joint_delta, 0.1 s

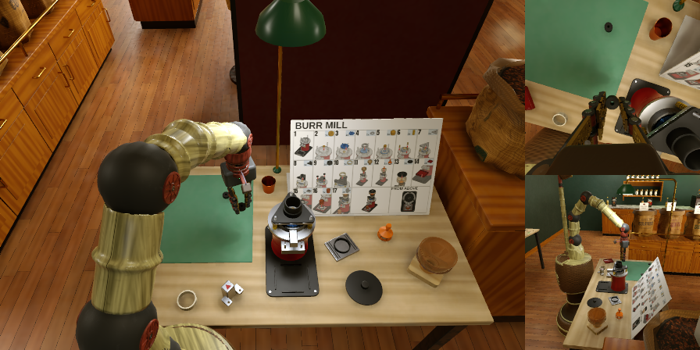R joints 46 2 29 97 0 52 -39, 392 -366 208, 1 0 -100, -13 -99 0, 25. Torso joints 144. Base. Camera -230 -119 1084, 59 -31 -75, -47 -88 -1

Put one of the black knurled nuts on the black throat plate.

R542525476456492541432490
